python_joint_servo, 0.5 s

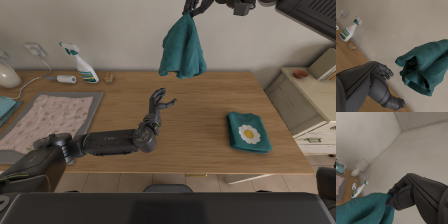R joints 111 49 -91 97 123 -26 -17, 577 -59 1282, 35 55 -76, 41 64 65, 0, tips 11 30 105, 18 43 106, 2 42 107, -10 38 103, -24 40 92. L joints 43 35 -82 130 -41 -75 172, 467 -4 1041, 62 -78 0, -78 -62 0, 59, tips 13 -3 104, 18 -75 105, 3 -75 105, -10 -76 102, -23 -77 91. Torso joints 744. Base. Head 0 54. Camera 127 -1 1404, 58 0 -81, 0 -100 0
right.servo_j([1.938, 0.847, -1.593, 1.688, 2.147, -0.462, -0.304])
right.gripper.move(0.000)
right.move_thumb(0.011, 0.030, 0.105)
right.move_index(0.018, 0.043, 0.106)
right.move_middle(0.002, 0.042, 0.107)
right.move_ring(-0.010, 0.038, 0.103)
right.move_little(-0.024, 0.040, 0.092)
left.servo_j([0.742, 0.618, -1.432, 2.274, -0.709, -1.301, 3.000])
left.gripper.move(0.059)
left.move_thumb(0.013, -0.003, 0.104)
left.move_index(0.018, -0.075, 0.105)
left.move_middle(0.003, -0.075, 0.105)
left.move_ring(-0.010, -0.076, 0.102)
left.move_little(-0.023, -0.077, 0.091)
torso.move(0.744)
base.move(0.000, 0.000, 0.000)
head.move(-0.002, 0.950)

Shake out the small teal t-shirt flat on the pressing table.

right.move_thumb(0.018, 0.068, 0.083)
right.move_index(0.015, 0.021, 0.094)
right.move_middle(0.005, 0.028, 0.099)
right.move_ring(-0.010, 0.039, 0.103)
right.move_little(-0.023, 0.040, 0.092)
left.servo_j([0.518, 0.531, -1.168, 2.148, -0.874, -1.000, 3.045])
left.gripper.move(0.033)
left.move_thumb(0.014, -0.023, 0.102)
left.move_index(0.018, -0.062, 0.104)
left.move_middle(0.004, -0.066, 0.104)
left.move_ring(-0.010, -0.069, 0.102)
left.move_little(-0.023, -0.070, 0.092)
